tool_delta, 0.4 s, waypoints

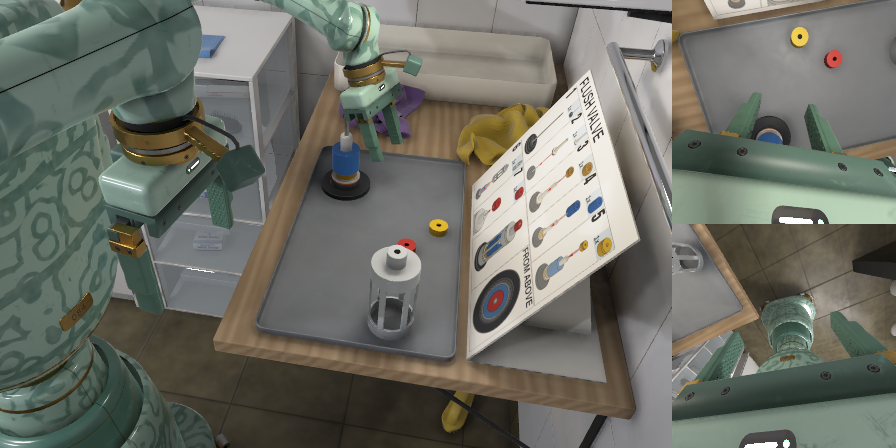R -136 380 395, 0 100 0, -38 0 -93, 110. L 90 572 870, 30 93 -21, -57 0 -82, 56. Base. Camera 1503, 0 65 76, 100 0 0

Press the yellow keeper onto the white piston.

R501500500500500500500 L583512619504458476499 B500500500
